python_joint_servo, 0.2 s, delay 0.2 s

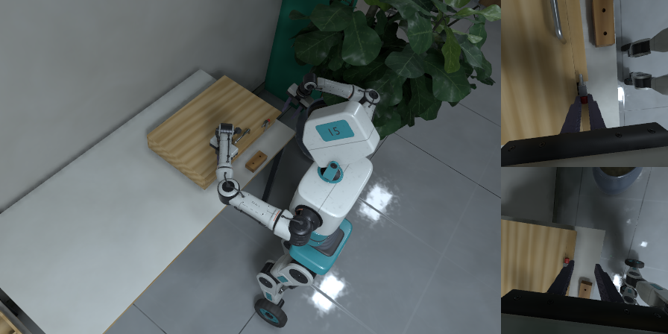R joints 105 80 -92 113 -90 91 126, 431 -401 1022, 21 -1 -98, -98 5 -21, 50. L joints 83 5 -83 61 81 -93 -36, 544 11 917, 0 0 -100, -100 3 0, 16. Torso joints 376. Base. Camera -17 987 2528, 22 -53 -82, -82 -55 13
right.servo_j([1.827, 1.401, -1.606, 1.968, -1.564, 1.584, 2.191])
right.gripper.move(0.050)
left.servo_j([1.451, 0.083, -1.444, 1.064, 1.412, -1.615, -0.634])
left.gripper.move(0.016)
torso.move(0.376)
base.move(0.000, 0.000, 0.000)

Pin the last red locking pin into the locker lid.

right.servo_j([1.827, 1.402, -1.606, 1.969, -1.564, 1.583, 2.191])
left.servo_j([1.452, 0.077, -1.443, 1.059, 1.412, -1.615, -0.633])
left.gripper.move(0.000)
